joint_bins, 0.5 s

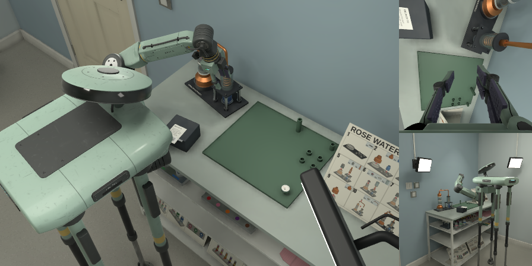R joints -75 111 53 115 -114 -100 23, 623 55 281, 30 -1 -96, 92 28 28, 48. Torso joints 598. Base. Camera -257 -909 1442, 41 53 -75, 74 -67 -7

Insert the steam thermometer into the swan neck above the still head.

167 135 133 165 120 140 1 103 129 128 128 128
